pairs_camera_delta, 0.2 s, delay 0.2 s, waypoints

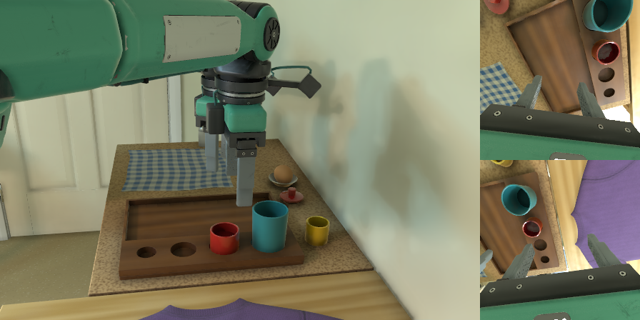R -3 30 644, -3 92 39, 17 39 -91, 88. L -37 -4 831, -4 92 39, -34 35 -87, 59. Base. Camera 462, 3 -92 -39

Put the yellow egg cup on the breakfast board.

R: position x=+78 y=+18 z=+86 rotation rx=+0.2 ry=+0.1 rz=-0.1 grip=-14 | L: position x=-16 y=-35 z=+105 rotation rx=+0.3 ry=-0.4 rz=+0.4 grip=-3 | base forward=+0 left=+0 turn_left=+0.0
